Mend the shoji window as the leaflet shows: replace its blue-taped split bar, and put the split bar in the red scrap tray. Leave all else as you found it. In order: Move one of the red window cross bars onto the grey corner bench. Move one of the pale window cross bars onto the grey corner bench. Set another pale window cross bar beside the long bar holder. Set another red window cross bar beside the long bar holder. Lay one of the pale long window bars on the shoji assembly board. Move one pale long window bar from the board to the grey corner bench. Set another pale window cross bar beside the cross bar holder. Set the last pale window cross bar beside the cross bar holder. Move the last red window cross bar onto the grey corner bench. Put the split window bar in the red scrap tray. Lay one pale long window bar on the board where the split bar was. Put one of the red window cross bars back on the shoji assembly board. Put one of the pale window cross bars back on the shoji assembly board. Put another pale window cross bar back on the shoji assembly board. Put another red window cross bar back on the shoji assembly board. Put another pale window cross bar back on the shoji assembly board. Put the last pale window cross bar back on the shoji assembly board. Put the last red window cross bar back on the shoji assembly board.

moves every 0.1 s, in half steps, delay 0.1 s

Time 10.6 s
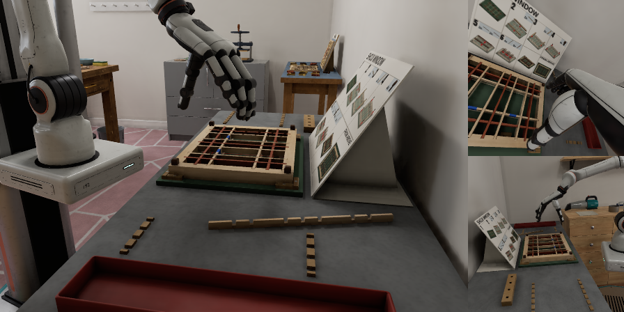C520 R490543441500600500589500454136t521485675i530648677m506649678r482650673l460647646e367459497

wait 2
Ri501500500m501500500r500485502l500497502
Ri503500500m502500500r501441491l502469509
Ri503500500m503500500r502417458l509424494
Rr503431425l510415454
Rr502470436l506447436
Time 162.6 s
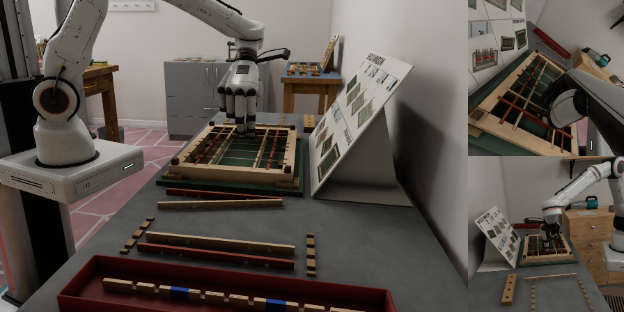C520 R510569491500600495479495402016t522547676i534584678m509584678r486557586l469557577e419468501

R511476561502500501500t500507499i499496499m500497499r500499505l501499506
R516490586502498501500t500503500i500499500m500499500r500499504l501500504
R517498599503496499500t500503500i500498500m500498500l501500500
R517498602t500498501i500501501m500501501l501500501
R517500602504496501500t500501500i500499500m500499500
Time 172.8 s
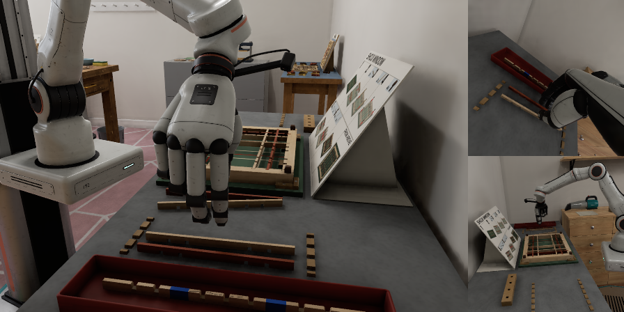C520 R493567365499600500481500402011t521550676i533583678m509583678r486557594l469556584e417471462

R495538475
R501524496
hold
hold
R499498502
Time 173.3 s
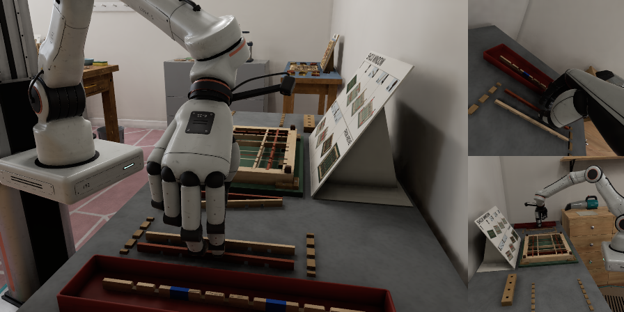C520 R493574360500600500481500402011t521550676i533583678m509583678r486557594l469556584e420474456

hold
hold
hold
R499498504
hold
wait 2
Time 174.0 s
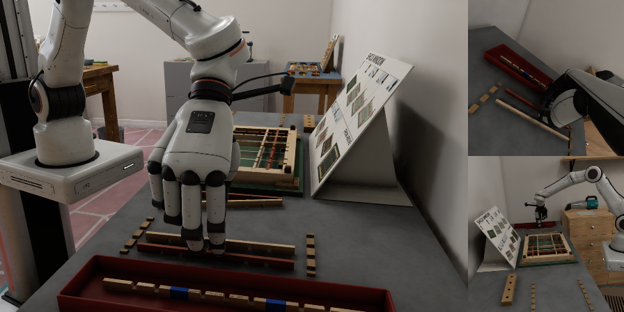C520 R493574360500600499481499402011t521550676i533583678m509583678r486557594l469556584e420474457

R497510501500498500500
R497520501
R497522501
R500514500t500501500i500497500m500498500
R499508502t500504500i500495500m500496500
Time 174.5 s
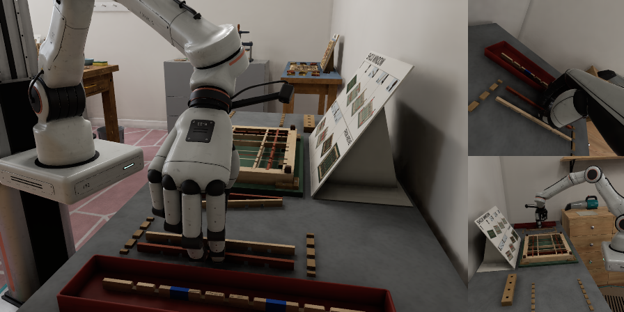C520 R493577360500600499482499402011t521550676i533583678m509583678r486557594l469556584e420475456

R499504502i500495500
Rt500503501i500494500m500496501
Rt500499500i500494499m500496500
Ri500500499m500495500
R499498502t501507498i499497499m500498499r500500499
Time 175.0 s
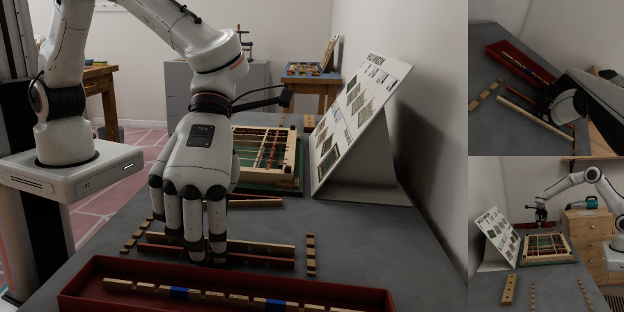C520 R493579360500600499482499402003t521552677i534577679m509578678r486557594l469556584e421475456

R499490502t502516495i499495498m500497497r500500496l501500497
R499480502t502520494i498491497m500494496l501501496
R497468501r500500496
R497458501m499492496r500500496l501501496
R500454500t502516495r500500496
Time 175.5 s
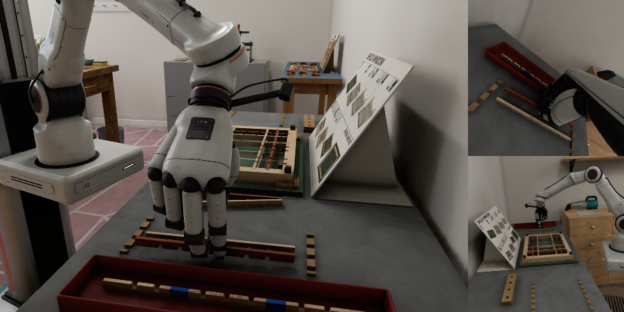C520 R493574360500600499482499402001t521555676i534576678m509578678r486557589l470557580e419474457

R499460502r499500496l500501497
R499476502r499501496l500501497
hold
Ri498491496r500501496l500501497
hold
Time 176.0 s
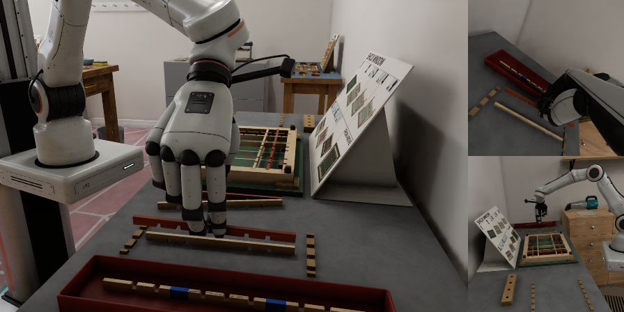C520 R493567360500600499482499402001t521555676i533576678m509577678r486557584l470558575e418473458

R499494502r500501497l500501497
R499482509
R501470520i498491497r500502499
R505470549
R507478578r499502499
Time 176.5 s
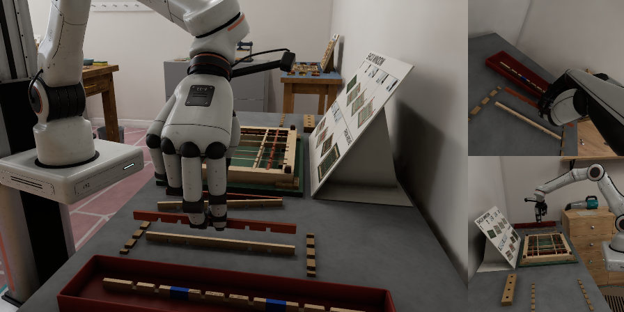C520 R493564362500600499482499402001t521555676i533576678m509577678r486559580l469560572e417472460

R510486594
R511494600
R511500603500502500500
R510500604
R510500604500500500500
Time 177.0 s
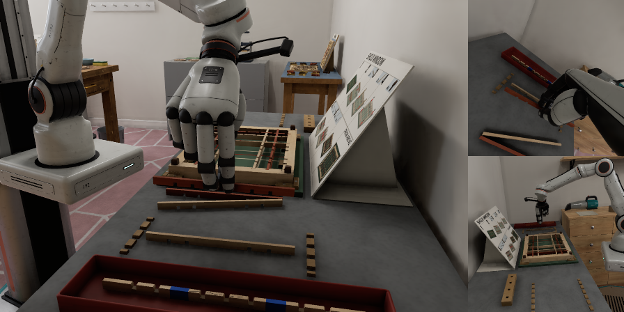C520 R496561389501600498481498402001t521555676i533576678m509577678r485560579l469560572e411465474

R510500602500500500500
R510500602500502500500
R511498603
R512500606503502499500
R511500603501502498500
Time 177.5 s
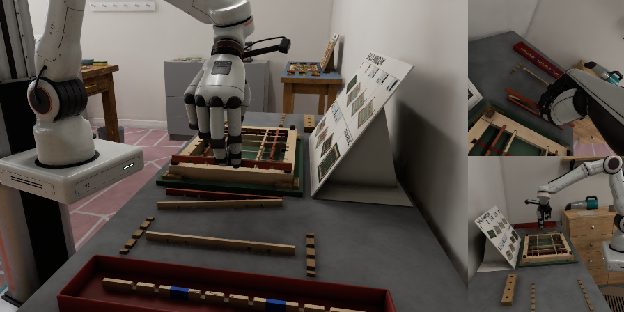C520 R500561417501600495480496402001t521555676i533576678m509577678r485560579l469560572e407462483

R510500602
R510500602
R510498604502502501500
R511498603500502500500
R511500603
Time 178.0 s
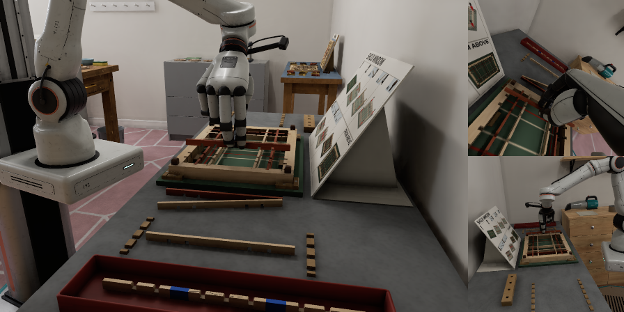C520 R502561442502600494478495403001t521555676i533576678m509577678r485560579l469560572e407462488

R511504603503500499500
R510512587
R508520569
R504522539
R500520514
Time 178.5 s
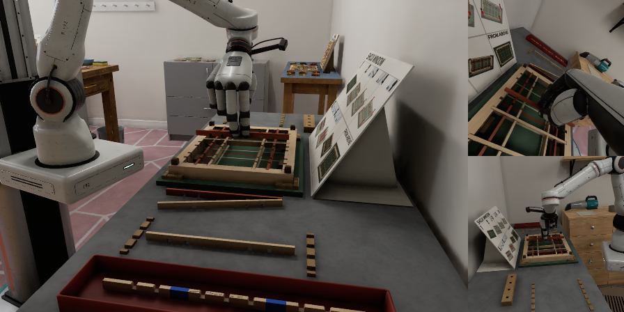C520 R506564468502600493478494403001t521555676i533576678m509577678r485560579l469560572e411463494

R499512502
hold
hold
hold
hold
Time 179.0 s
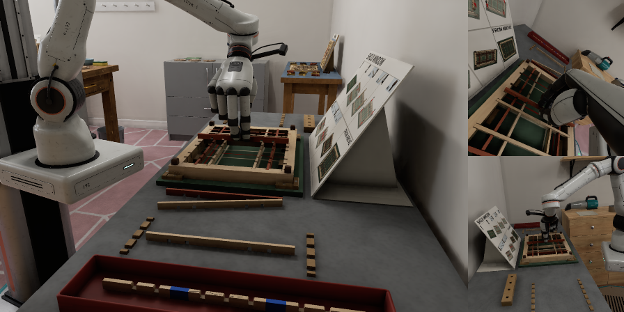C520 R506567469502600494478495403001t521555676i533576678m509577678r485560579l469560572e412464494

hold
R497498498
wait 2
Ri498490496m500493497r500501500
hold
R498500499
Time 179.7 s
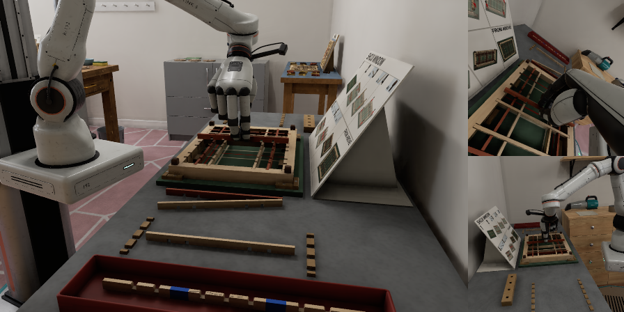C520 R506566469502600495478495403001t521555676i534576678m509578678r486561579l469560572e412464494

R498504499
R498508499500502500500
R497510498
R498508496
R498506496
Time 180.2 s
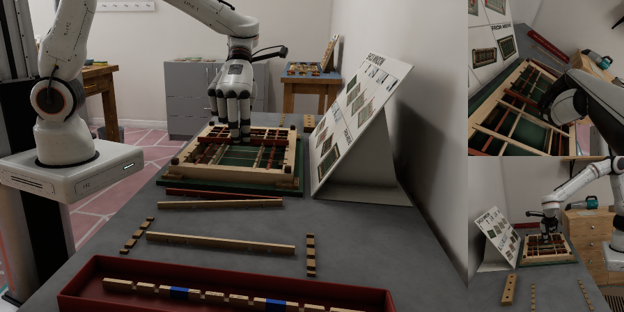C520 R506569468502600494477495403001t521555676i534576678m510578678r486561580l469560572e413464494

R499504497
R501506498
R498498499
R498498499
hold
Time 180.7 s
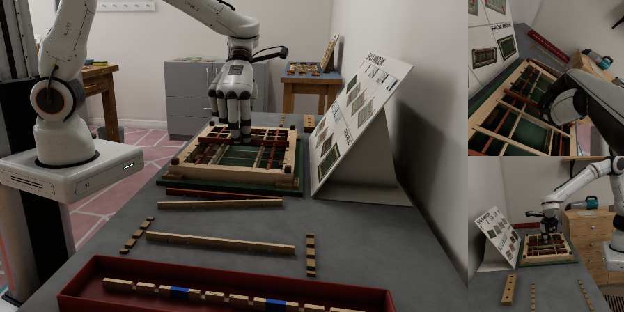C520 R506569468502600494477495403001t521555676i534576678m510578678r486561580l469560572e413464494

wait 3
R499496497
R499492497
R498488499
R498486499
R498490499
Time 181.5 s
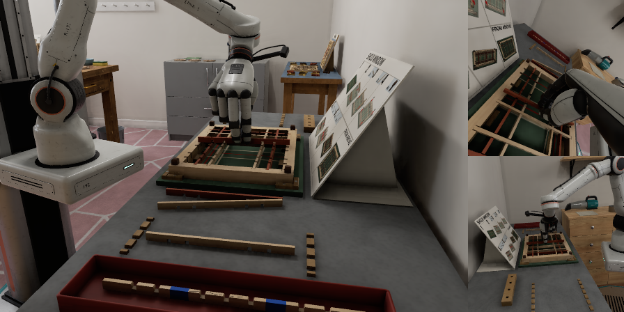C520 R506568468502600494477495403001t521555676i534576678m510578678r486561580l469560572e413464494

hold
hold
hold
R496502502500502500500
R494504505500506500500
R494504505498506499500t504516495
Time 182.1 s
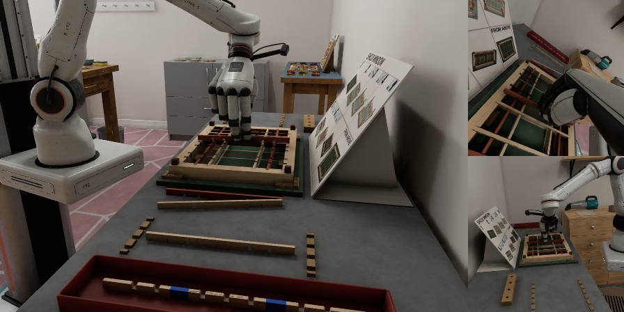C520 R506567469502600494475495403001t521555676i534576678m510578678r486561580l469560572e413464494

R496504502
R496504499
R497504498
R498504496
R497504493
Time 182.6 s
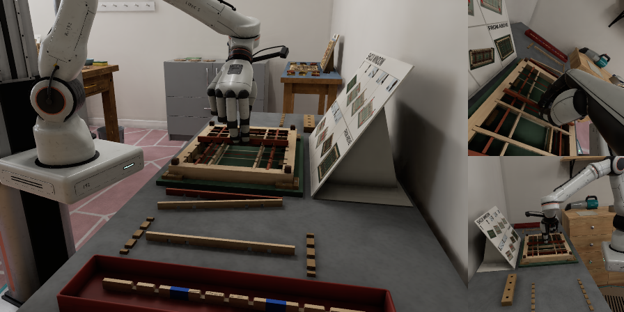C520 R505568469502600494474494404001t521555676i534576678m510578678r486561580l469560572e414464494

R499504494
R502502497
R503502499
R500504500
R497504501
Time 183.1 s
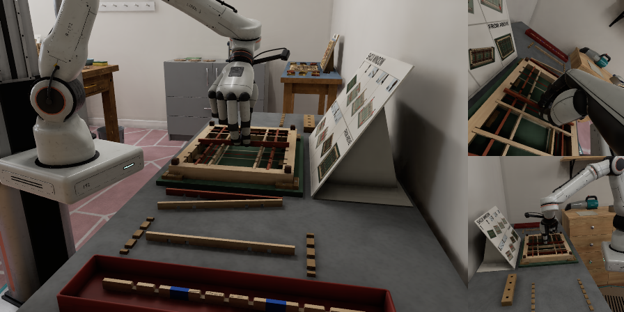C520 R506570468502600494474494404001t521555676i534576678m510578678r486561580l469560572e415465494

R498504503
hold
R498500499
R498500496
R498500496
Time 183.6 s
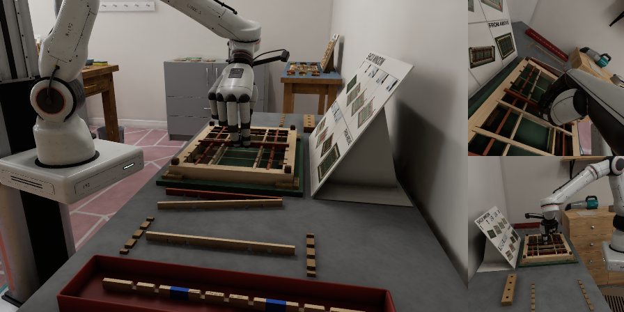C520 R506571468502600493474494404001t521555676i534576678m510578678r486561580l469560572e415465494

R498500496
R498502499
R497504501
R497504501
R497504501t502509497i499495498m499496498
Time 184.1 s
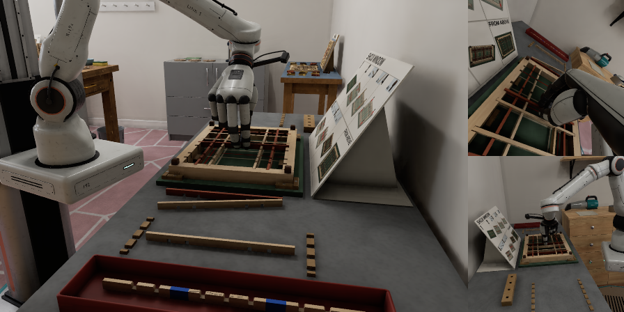C520 R506572468502600494474494404001t521555676i534576678m510578678r486561580l469560572e415465494

R498502499t500501500i500499500m500499500
Rt500499500i500501500m500501500
R498500499t500498500i500501500m500502500
Rt500498500i500502500m500502500
Rt500498500i500503500m500503500
